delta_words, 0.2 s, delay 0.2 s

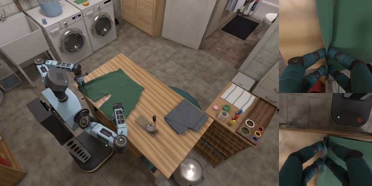R -178 1303 601, -8 99 -8, -79 -2 61, 0, tips 19 -8 132, 19 8 133, -19 5 132, -19 -10 133. L -570 1302 993, -8 99 -8, 62 -1 -78, 0, tips 19 10 131, 19 -5 131, -19 -5 130, -19 10 131. Base. Camera 1334, 0 82 57, 100 -1 0

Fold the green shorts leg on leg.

R left 9 down 2 near 12 tipnear 3 tipleft 3t500529482i500459469m500461470r500539471 L left 12 down 2 near 9 tipnear 3 tipleft 3t500475486i500534474m500534475r500464475 B500500500
